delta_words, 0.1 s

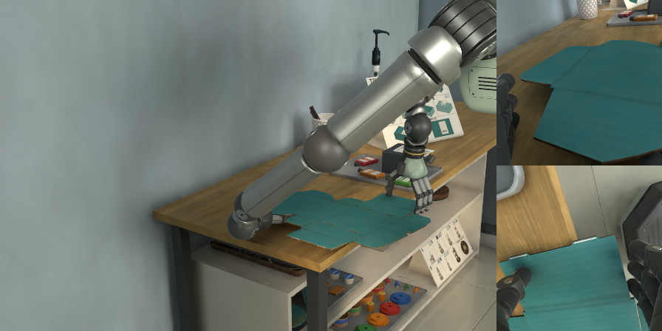R 438 711 1735, -9 99 11, 62 14 -77, 103, tips 0 -61 145, 23 59 147, 0 59 147, -23 59 147. L 19 689 1635, 26 25 93, 93 21 -31, 126, tips 0 76 145, 23 -74 147, 0 -74 147, -23 -74 147. Base. Camera 1473, -1 32 95, 100 4 0

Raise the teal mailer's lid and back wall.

R left 1 down 8 tipnear 3 tipright 2 open 1t500499500i500500500m500500500r500500500 L right 0 tipaway 0t500500500i500500500m500500500r500500500 B500500500
